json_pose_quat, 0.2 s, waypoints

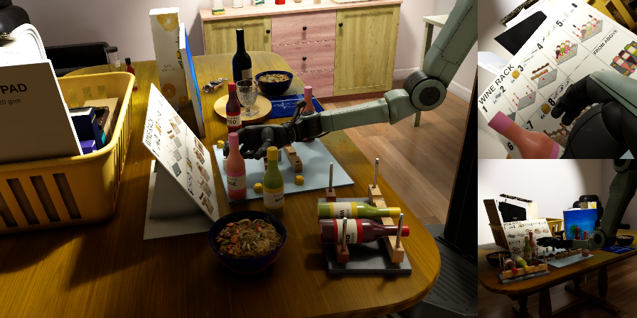R 753 -200 116, 78 61 -9, 62 -79 1, 66, tips 20 14 149, 31 99 150, 8 99 150, -13 49 79. Base. Camera 1233 747 666, -39 -79 -47, -88 47 -6
{"arm": {"position": [0.753, -0.200, 0.116], "rotation": [0.218, -0.697, -0.243, -0.639], "gripper": 0.066, "thumb": [0.020, 0.014, 0.149], "index": [0.031, 0.099, 0.150], "middle": [0.008, 0.099, 0.150], "ring": [-0.013, 0.049, 0.079]}, "base": [0.000, 0.000, 0.000]}

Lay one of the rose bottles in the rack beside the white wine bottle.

{"arm": {"position": [0.765, -0.190, 0.112], "rotation": [0.218, -0.697, -0.243, -0.638], "gripper": 0.067, "thumb": [0.020, 0.013, 0.149]}}
